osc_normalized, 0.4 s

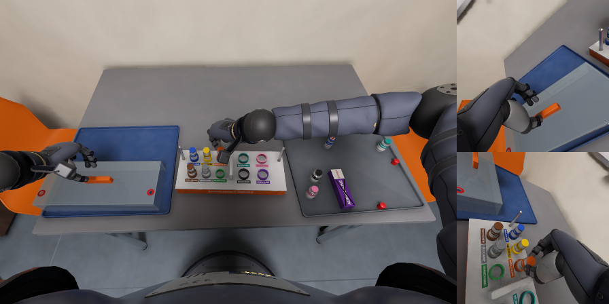R 476 21 827, 3 3 -100, 66 75 4, 6, tips 15 31 124, 16 60 125, 6 45 63, -10 42 56, -22 42 51. L 385 379 865, 0 0 -100, -100 0 0, 26, tips 15 -26 124, 24 -67 125, 7 -67 126, -10 -40 66, -21 -39 60. Base. Head -1 58. Camera 119 -1 1376, 53 0 -85, -1 -100 0

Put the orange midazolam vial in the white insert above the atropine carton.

[-0.001, 0.002, -0.036, 0.000, 0.000, 0.000, 1.00, 0.000, 0.000, 0.000, 0.000, 0.000, 0.000, 0.000, 0.000, 0.000, 0.000, 0.000, 0.000, 0.000, 0.000, 0.000, 0.000, 0.000, 0.000, 0.000, 0.000, 0.000, 0.46, 0.000, 0.000, 0.000, 0.000, 0.000, 0.000, 0.000, 0.000, 0.000, 0.000, 0.000, 0.000, 0.000, 0.000, 0.000, 0.000, 0.000, 0.000, 0.000, 0.000]
